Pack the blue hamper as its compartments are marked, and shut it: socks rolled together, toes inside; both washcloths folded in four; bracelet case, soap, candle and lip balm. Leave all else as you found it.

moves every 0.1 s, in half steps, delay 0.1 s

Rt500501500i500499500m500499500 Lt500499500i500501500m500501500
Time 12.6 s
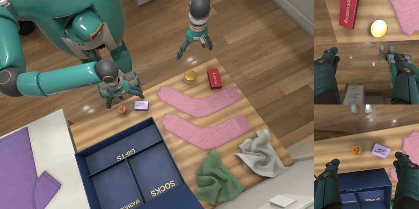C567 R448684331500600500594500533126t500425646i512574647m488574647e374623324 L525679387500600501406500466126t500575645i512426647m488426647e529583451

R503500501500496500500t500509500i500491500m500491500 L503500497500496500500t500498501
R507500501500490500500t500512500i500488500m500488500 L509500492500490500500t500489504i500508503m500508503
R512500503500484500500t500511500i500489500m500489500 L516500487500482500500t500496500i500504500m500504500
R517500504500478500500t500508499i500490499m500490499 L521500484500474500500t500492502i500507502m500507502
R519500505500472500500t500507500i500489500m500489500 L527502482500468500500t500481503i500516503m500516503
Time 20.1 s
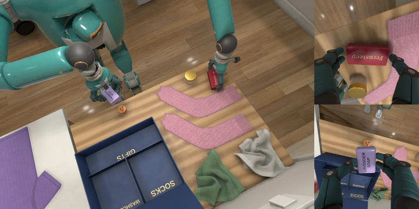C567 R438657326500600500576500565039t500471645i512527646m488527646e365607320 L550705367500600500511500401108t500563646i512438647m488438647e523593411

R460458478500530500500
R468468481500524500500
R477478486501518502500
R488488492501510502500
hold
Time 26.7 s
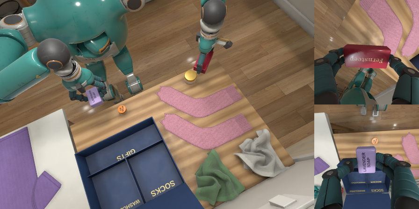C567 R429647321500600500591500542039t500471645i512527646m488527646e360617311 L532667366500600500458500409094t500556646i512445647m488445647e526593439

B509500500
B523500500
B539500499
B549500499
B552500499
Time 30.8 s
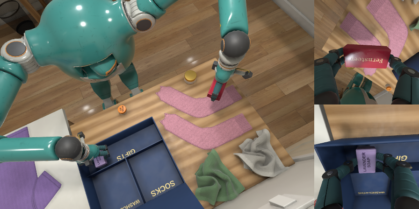C567 R420697273499600500591500542039t500471645i512528647m488527647e346635279 L543667335500600500457500410094t500556646i512445647m488445647e537593408

R500516500
hold
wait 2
R500500500
R500504500
R500508500
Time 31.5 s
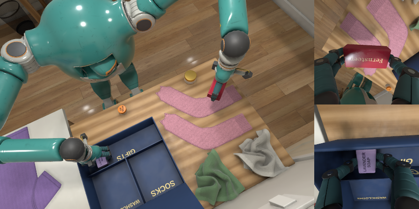C567 R420702273500600500591500542039t500471645i512528647m488527647e346636279 L543667335500600500457500410094t500556646i512445647m488445647e537593408

R500508500
R500506500
R500506500
R500506500
R500506500
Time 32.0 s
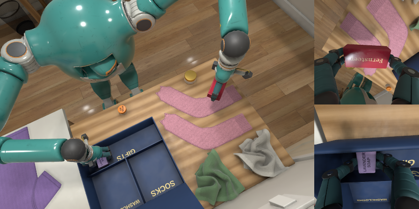C567 R420704273500600500591500542039t500471645i512528647m488527647e346637279 L543667335500600500457500410094t500556646i512445647m488445647e537593408

R500508500
R500508500
R500500500
hold
R500500500
hold
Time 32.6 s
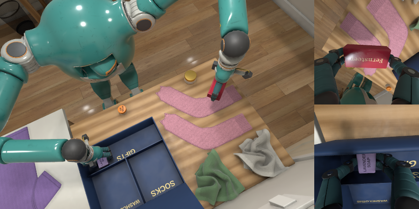C567 R420705273500600500591500542039t500471645i512528647m488527646e346638279 L543667335500600500457500410094t500556646i512445647m488445647e537593408

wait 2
Rt500512497i500491498m500491498
Rt500505499i500496499m500496499
Rt500499500i500501500m500501500
Rt500498500i500502500m500502500
Rt500497500i500503500m500503500
Rt500496500i500504500m500504500
Rt500494500i500506500m500506500
hold
Rm500504500
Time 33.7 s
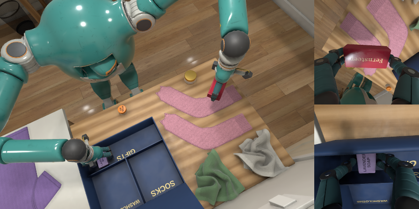C567 R420705273500600500591500542051t500465645i512533647m488533647e346638279 L543667335500600500457500410094t500556646i512445647m488445647e537593408

Ri500502500
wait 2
R498482501
R498460501
R500438500
R500422500
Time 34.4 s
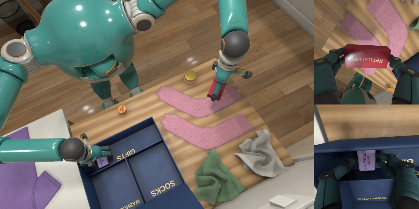C567 R420700273500600500591500542055t500463645i512536647m488536647e346636279 L543667335500600500457500410094t500556646i512445647m488445647e537593408

R499416503
R500420511502500499500
R503440538e503468503
R506462565e505472502
R508476579
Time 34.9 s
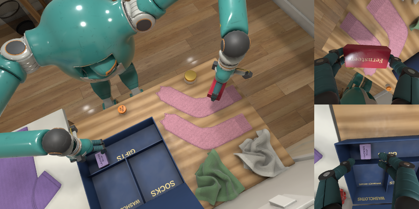C567 R420680277500600500591499542055t500463645i512536647m488536647e346626280 L543667335500600500457500410094t500556646i512445647m488445647e537593408

R510484583
R514490583
R519496583
R524502581
R530508579
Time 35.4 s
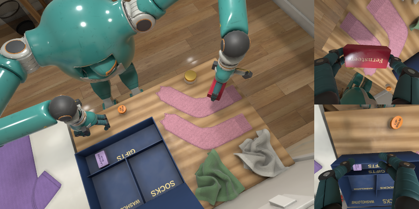C567 R424676300500600500591500542055t500463645i512536647m488536647e352622280 L543667335500600500457500410094t500556646i512445647m488445647e537594408

R533514577e565494500
R534520575
R537526571500500500500
R536534567
R531550552
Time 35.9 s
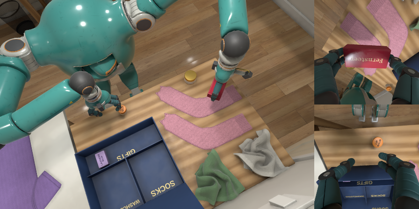C567 R433681321500600500591500542055t500463645i512536647m488536647e371622280 L543667335500600500457500410094t500556646i512445647m488445647e537593408

R522564536
R513560520
R508544508
R503524501
hold
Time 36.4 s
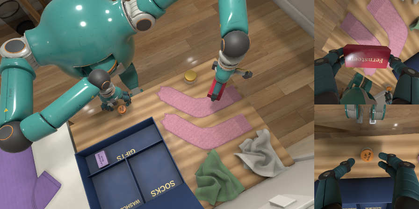C567 R439695329500600500591500542056t500463645i512536647m488536647e382631281 L543667335500600500457500410094t500556646i512445647m488445647e537593408

hold
hold
R500506500
R500514500
R501524502
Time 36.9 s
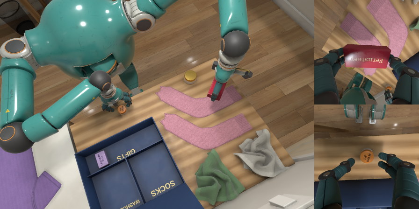C567 R439697329500600500591500542056t500463645i512536647m488536647e382632281 L543667335500600500457500410094t500556646i512445647m488445647e537593408

R501528502
R501530502
R500530500
R500526500
R498518501
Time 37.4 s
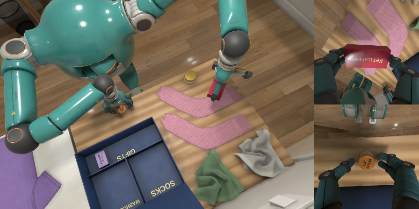C567 R439705330500600500591500542056t500463645i512536647m488536647e383637281 L543667335500600500457500410094t500556646i512445647m488445647e537593408

R498508501
R500502500
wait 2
Rt500508500i500492500m500492500
Rt500512500i500488500m500488500
Rt500512500i500488500m500488500
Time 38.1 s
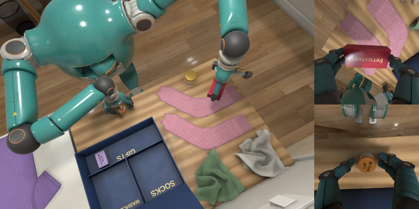C567 R439706330500600500591500542053t500464645i512535647m488535647e383639281 L543667335500600500457500410094t500556646i512445647m488445647e537593408

Rt500512500i500488500m500488500
Rt500502500i500498500m500498500
Rt500505498i500498499m500496498
Rt500509497i500496498m500492497
Rt500509497i500495498
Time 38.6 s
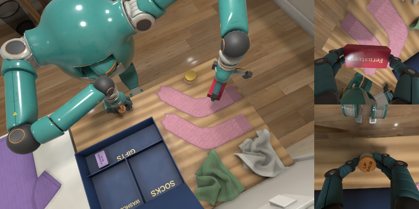C567 R439706330500600500591500542032t500475646i512523647m488525647e383639281 L543667335500600500457500410094t500556646i512445647m488445647e537593408

Rt500510497i500493498m500489497
hold
Rt500508498i500496499m500490498
Rt500506498i500497499m500492498
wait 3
L501500502
L502498504
L501498506e506510508
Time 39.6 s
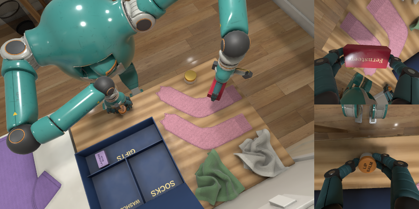C567 R439706330500600500591500542030t500476645i512521646m488525646e383639281 L543667336500600500457500409094t500556646i512445647m488445647e537593409

L499500509e510518513
L498502510500502500500e515526515
L494502507500504500500e523538512
L493502505500504500500e528548510
L493504503500504500500e530558504
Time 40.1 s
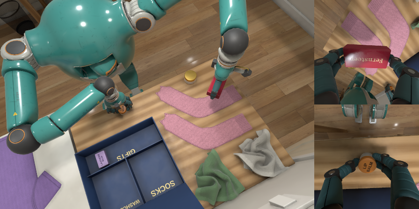C567 R439706330500600500591500542030t500476645i512521646m488525646e383639281 L542667338500600500456500410094t500556646i512445647m488445647e540599412

L492504501502504499500e529560501
L493504499502504499500e524554496
L493504499500504500500e515538496
L490504498500506500500e510524498
L485502496500508500500e508516492
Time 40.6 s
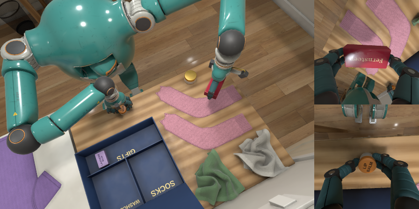C567 R439706330500600500591500542030t500476645i512521646m488525646e383639281 L540669338500600500453500412094t500556646i512445647m488445647e547614412

L479504492500510500500e508516488
Ri500498500 L477506488500512500500e508518483
L472506486501514502500e508518479
L469504483500516500500e508518473
L465502480500518500500e506514469
